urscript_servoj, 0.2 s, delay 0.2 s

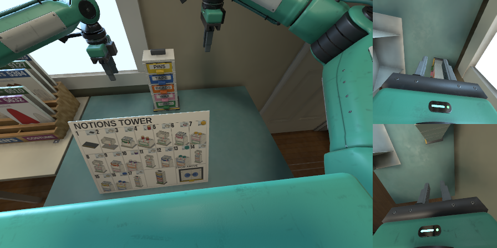R joints 102 27 -83 76 -82 104 -39, 677 -145 330, 1 1 -100, 100 0 1, 27. L joints 99 41 -88 89 97 -99 -40, 638 231 260, -2 0 -100, 100 0 -2, 40. Torso joints 555. Base. Head -6 54. Camera 129 -7 586, 58 -6 -81, -11 -99 0
servoj([1.7864, 0.4667, -1.4538, 1.3246, -1.4381, 1.8067, -0.6872]) # right
rq_move(192) # right
servoj([1.7315, 0.7086, -1.5361, 1.5607, 1.7015, -1.7209, -0.7026]) # left
rq_move(163) # left
set_torso([0.555])
set_base([0.000, 0.000, 0.0000])
set_head([-0.1053, 0.9438])

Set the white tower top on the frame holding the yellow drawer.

halt
